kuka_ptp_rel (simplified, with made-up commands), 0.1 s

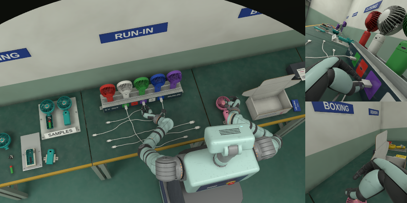R joints 8 40 -31 144 118 126 -96, 393 -248 254, 75 25 -62, 31 -95 -1, 14, tips 13 21 105, 13 58 105, 6 37 62. L joints 31 20 -61 65 109 102 -19, 536 234 53, 96 6 -29, 6 -100 0, 0, tips 12 -32 104, 14 -48 105, 5 -37 55. Torso joints 373. Base. Camera -229 397 1894, 39 -11 -91, -23 -97 2

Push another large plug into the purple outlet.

R: PTP_REL {A1 -0.02, A2 0.01, A3 0.00, A4 0.06, A5 -0.05, A6 0.05, A7 -0.04}
R: GRIP(14.1)
L: PTP_REL {A1 0.09, A2 0.10, A3 -0.23, A4 0.09, A5 0.11, A6 0.18, A7 0.02}
L: GRIP(13.8)
L: SET_thumb({thumb_x 0.8, thumb_y 1.3, thumb_z 0.2})
L: SET_index({index_x 0.3, index_y -1.0, index_z -0.1})
